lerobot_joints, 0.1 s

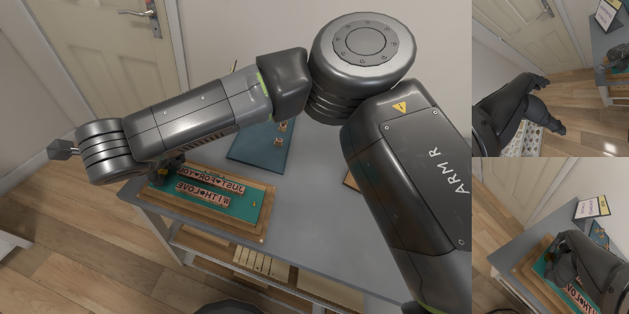R joints 125 -1 -106 98 74 -86 115, 491 85 28, 0 0 -100, 97 -25 0, 8, tips 15 31 107, 20 64 109, 7 45 70, -10 42 62, -21 41 57. L joints 25 114 32 118 111 -84 38, 385 334 276, 0 0 -100, -100 0 0, 96, tips 15 12 123, 21 -106 124, 4 -106 125, -13 -107 122, -28 -104 102. Torso joints 136. Base. Head -12 35. Camera 198 -15 405, 64 -17 -75, -20 -98 5
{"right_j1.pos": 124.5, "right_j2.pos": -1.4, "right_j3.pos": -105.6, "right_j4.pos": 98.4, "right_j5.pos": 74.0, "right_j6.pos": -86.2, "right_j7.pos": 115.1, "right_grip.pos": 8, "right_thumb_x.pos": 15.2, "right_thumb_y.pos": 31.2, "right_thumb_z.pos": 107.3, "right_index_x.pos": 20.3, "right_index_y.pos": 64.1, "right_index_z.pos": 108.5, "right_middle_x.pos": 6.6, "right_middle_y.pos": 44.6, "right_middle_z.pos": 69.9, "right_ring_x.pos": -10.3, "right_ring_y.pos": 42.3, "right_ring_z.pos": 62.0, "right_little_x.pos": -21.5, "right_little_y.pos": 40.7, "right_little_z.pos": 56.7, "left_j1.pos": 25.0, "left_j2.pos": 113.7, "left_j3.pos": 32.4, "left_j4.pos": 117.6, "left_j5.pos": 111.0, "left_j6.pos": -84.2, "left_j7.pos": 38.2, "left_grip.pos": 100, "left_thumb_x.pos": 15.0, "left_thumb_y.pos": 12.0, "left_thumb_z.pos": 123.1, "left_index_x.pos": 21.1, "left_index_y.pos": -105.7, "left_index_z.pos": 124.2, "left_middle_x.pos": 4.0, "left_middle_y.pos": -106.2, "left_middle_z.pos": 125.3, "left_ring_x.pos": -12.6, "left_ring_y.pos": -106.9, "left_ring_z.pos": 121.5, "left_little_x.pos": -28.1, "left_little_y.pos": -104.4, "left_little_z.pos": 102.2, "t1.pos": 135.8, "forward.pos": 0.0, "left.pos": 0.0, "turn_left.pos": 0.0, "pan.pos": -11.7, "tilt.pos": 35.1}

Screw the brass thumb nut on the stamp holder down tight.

{"right_j1.pos": 124.5, "right_j2.pos": -1.5, "right_j3.pos": -105.6, "right_j4.pos": 98.2, "right_j5.pos": 74.0, "right_j6.pos": -86.1, "right_j7.pos": 115.1, "right_grip.pos": 0, "right_thumb_x.pos": 19.8, "right_thumb_y.pos": 35.7, "right_thumb_z.pos": 104.2, "right_index_x.pos": 19.0, "right_index_y.pos": 56.7, "right_index_z.pos": 105.4, "right_middle_x.pos": 6.6, "right_middle_y.pos": 44.6, "right_middle_z.pos": 69.1, "right_ring_x.pos": -10.4, "right_ring_y.pos": 42.2, "right_ring_z.pos": 62.0, "right_little_x.pos": -21.0, "right_little_y.pos": 40.7, "right_little_z.pos": 56.8, "left_j1.pos": 25.0, "left_j2.pos": 113.7, "left_j3.pos": 32.4, "left_j4.pos": 117.5, "left_j5.pos": 111.0, "left_j6.pos": -84.2, "left_j7.pos": 38.2, "left_grip.pos": 100, "left_thumb_x.pos": 15.0, "left_thumb_y.pos": 12.0, "left_thumb_z.pos": 123.1, "left_index_x.pos": 21.1, "left_index_y.pos": -105.7, "left_index_z.pos": 124.2, "left_middle_x.pos": 4.0, "left_middle_y.pos": -106.2, "left_middle_z.pos": 125.3, "left_ring_x.pos": -12.6, "left_ring_y.pos": -106.9, "left_ring_z.pos": 121.5, "left_little_x.pos": -28.2, "left_little_y.pos": -104.4, "left_little_z.pos": 102.2, "t1.pos": 135.7, "forward.pos": -0.2, "left.pos": -0.1, "turn_left.pos": 0.0, "pan.pos": -11.6, "tilt.pos": 35.0}
